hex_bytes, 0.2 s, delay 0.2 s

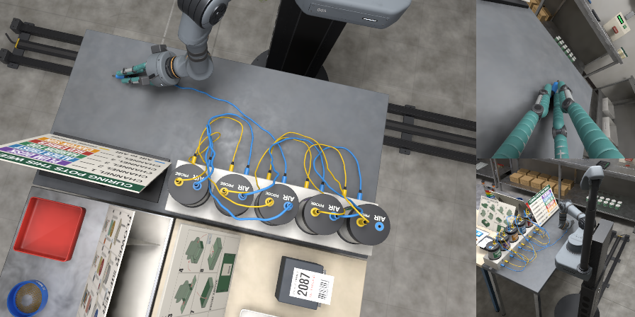R -340 1038 490, -86 49 10, -49 -87 6, 17. Base. Camera 1058, 3 98 20, 100 -3 0

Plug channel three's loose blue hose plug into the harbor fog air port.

7AC8626EC8327DD8A4FFF800800800
